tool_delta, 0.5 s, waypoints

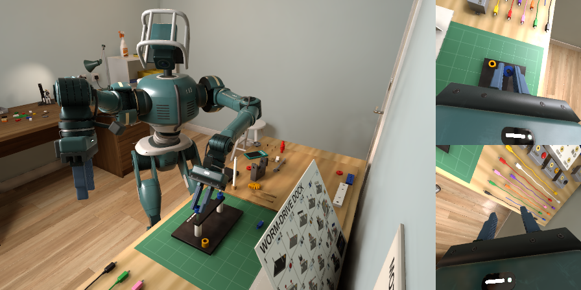R -282 343 487, 6 96 -26, 23 -27 -94, 50. L -47 517 651, -32 77 -55, -87 0 50, 20. Base. Camera 637, 1 42 91, 100 -3 0

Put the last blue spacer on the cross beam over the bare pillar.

R500500500 L494501506500500500480 B500500500
